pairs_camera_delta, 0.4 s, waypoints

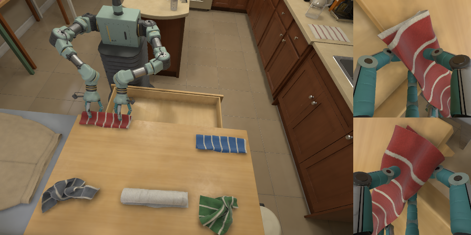R -518 -20 1165, -10 94 33, 2 -33 94, 40, tips 0 -30 145, 23 13 145, -23 14 145. L -339 -4 1165, -10 94 33, -2 33 -94, 35, tips 0 29 147, 21 -12 145, -21 -12 145. Base. Camera 1848, 7 -57 -82

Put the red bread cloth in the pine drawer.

R: position x=+1 y=-3 z=-3 rotation rx=+0.9 ry=+0.4 rz=-0.2 grip=-40 thumb thumb_x=+0 thumb_y=+25 thumb_z=-9 index index_x=-28 index_y=-16 index_z=-13 middle middle_x=+27 middle_y=-16 middle_z=-13 | L: position x=+0 y=+0 z=+1 rotation rx=+1.2 ry=+0.3 rz=-0.1 grip=+17 thumb thumb_x=+0 thumb_y=+28 thumb_z=+0 index index_x=+1 index_y=-1 index_z=+2 middle middle_x=+0 middle_y=-1 middle_z=+2 | base forward=+0 left=+0 turn_left=+0.0
